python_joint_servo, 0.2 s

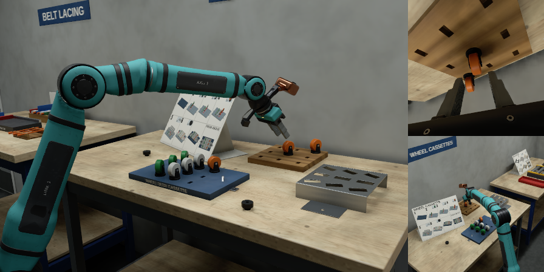R joints 4 19 81 1 43 -1, 982 -65 105, 60 -3 -80, 6 100 0, 40. Camera 89 -1094 420, 47 85 -23, 87 -49 -4
arm.servo_j([0.074, 0.330, 1.412, 0.019, 0.744, -0.024])
arm.gripper.move(0.040)

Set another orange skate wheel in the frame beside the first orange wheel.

arm.servo_j([0.074, 0.344, 1.406, 0.020, 0.730, -0.025])
